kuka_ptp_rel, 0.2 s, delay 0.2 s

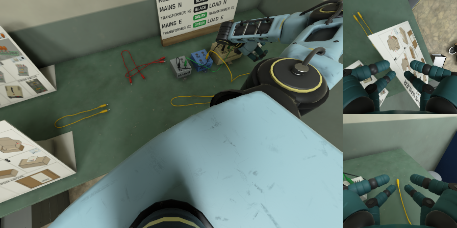R joints 83 93 -116 93 42 -110 -130, 201 -686 145, -63 -69 -37, -74 68 0, 33, tips 19 -24 109, 19 24 109, -19 17 131, -19 -17 131. L joints 98 64 -75 97 97 -112 -12, 460 330 328, -1 0 -100, -67 74 0, 32, tips 19 24 109, 19 -24 109, -19 -17 131, -19 17 131. Torso joints 767. Base. Head -40 68. Camera 97 -38 592, 29 -24 -93, -64 -76 0

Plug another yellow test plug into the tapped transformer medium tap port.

R: PTP_REL {A1 -2.40, A2 -2.50, A3 -1.12, A4 -2.19, A5 0.98, A6 2.21, A7 2.65}
L: PTP_REL {A1 0.02, A2 0.20, A3 0.05, A4 0.24, A5 0.07, A6 0.00, A7 0.05}
L: GRIP(31.9)
